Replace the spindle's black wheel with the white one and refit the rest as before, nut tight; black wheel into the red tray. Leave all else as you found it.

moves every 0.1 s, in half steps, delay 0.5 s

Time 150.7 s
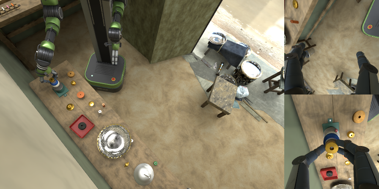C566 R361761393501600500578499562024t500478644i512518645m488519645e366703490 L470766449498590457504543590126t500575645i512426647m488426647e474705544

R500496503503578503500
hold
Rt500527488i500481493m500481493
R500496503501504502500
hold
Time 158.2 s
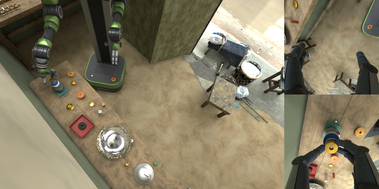C566 R361761393500600500535500594025t500477644i512519646m488519645e364706496 L470766449498590457504543590126t500575645i512426647m488426647e474706544

R500498503501646502500
R500498503503646503500t500525489i500481493m500482493
R500496503503638503500
R500496503503600503500t500525490
R498496504503556503500
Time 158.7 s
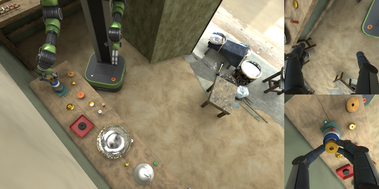C566 R361761393501600500596499527024t500477644i512518645m488519645e368701485 L470766449498590457504543590126t500575645i512426647m488426647e474705544

hold
hold
Rt500523491i500482493m500483494
hold
Rt500512496i500491497m500491497
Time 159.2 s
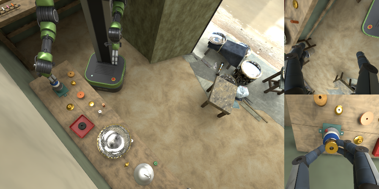C566 R361761393501600500581499441024t500477644i512518646m488519645e368690468 L470766449498590457504543590126t500575645i512426647m488426647e474705544

R500496503500498500500t500499500i500499500m500499500
R500498503500474500500t500499500i500501500m500501500
R501498502500430500500t500497500i500502500m500502500
R501498504500392500500t500497500i500503500m500503500
R501498504498368501500i500503500m500503500
R498498504498360501500
R498498504498358501500i500504500m500504500
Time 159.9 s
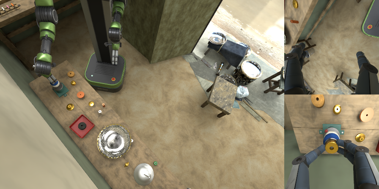C566 R361761393500600500578500438026t500477644i512519646m488520646e368688467 L470766449498590457504543590126t500575645i512426647m488426647e474705544

R498498504498358501500i500504500
R498498504498358501500t500499500m500503500
R497498503498358501500t500503501i500496500m500496500
R497498503498358501500t500503501i500496500m500496500
R497498500497382500500t500498501m500496501
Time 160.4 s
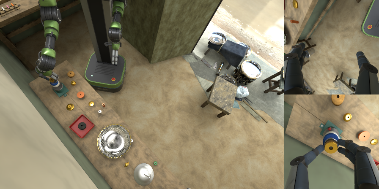C566 R361761393501600500600499501033t500473644i512523646m488523646e369697478 L470766449498590457504543590126t500575645i512426647m488426647e474705544

Rt500501500i500501500m500501500
R500498500497492500500t500508498i500495499m500496499
R500500503498558501500t500521493i500486496m500487496
R500500503500606500500t500499500i500498500m500498500
R500500503500632500500t500508498i500497499m500497499
